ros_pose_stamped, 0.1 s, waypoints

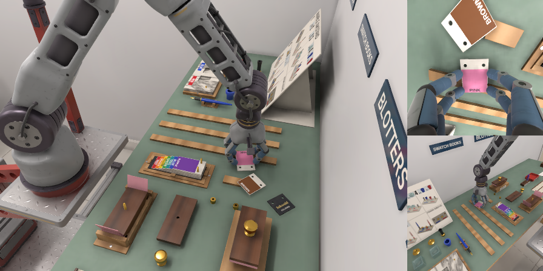R 775 219 872, 0 16 -99, -95 -31 -5, 43, tips 18 -29 146, 18 29 146, -18 29 146, -18 -29 147. Base. Camera 845 -433 1498, -22 73 -65, 96 29 0
pose: {position: {x: 0.7747, y: 0.2194, z: 0.8724}, orientation: {x: -0.808, y: 0.583, z: 0.050, w: 0.065}}
gripper: {position: 0.0430}
thumb: {thumb_x: 0.0184, thumb_y: -0.0295, thumb_z: 0.1463}
index: {index_x: 0.0184, index_y: 0.0295, index_z: 0.1463}
middle: {middle_x: -0.0184, middle_y: 0.0295, middle_z: 0.1464}
ring: {ring_x: -0.0184, ring_y: -0.0292, ring_z: 0.1466}
base: {forward: 0.0000, left: 0.0000, turn_left: 0.000}

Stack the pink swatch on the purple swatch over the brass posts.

pose: {position: {x: 0.7747, y: 0.2190, z: 0.8717}, orientation: {x: -0.806, y: 0.587, z: 0.050, w: 0.065}}
gripper: {position: 0.0347}
thumb: {thumb_x: 0.0184, thumb_y: -0.0255, thumb_z: 0.1463}
index: {index_x: 0.0184, index_y: 0.0245, index_z: 0.1463}
middle: {middle_x: -0.0184, middle_y: 0.0245, middle_z: 0.1464}
ring: {ring_x: -0.0184, ring_y: -0.0242, ring_z: 0.1466}
base: {forward: 0.0000, left: 0.0006, turn_left: 0.000}
